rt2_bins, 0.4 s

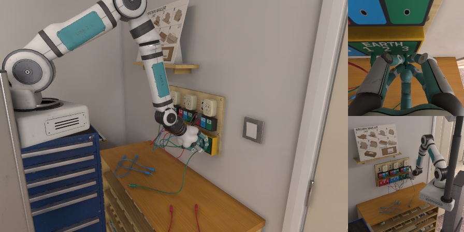R 581 -305 201, 67 -31 -68, -75 -31 -59, 16, tips 0 -18 147, 17 -5 147, 3 9 144, 12 -17 93, -11 -1 144. Camera -250 -697 593, 81 53 -26, 55 -84 2

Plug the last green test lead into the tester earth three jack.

0 137 124 132 128 128 128 251 128 128 128 128 128 128 128 128 128 128 128 128 128 128 128
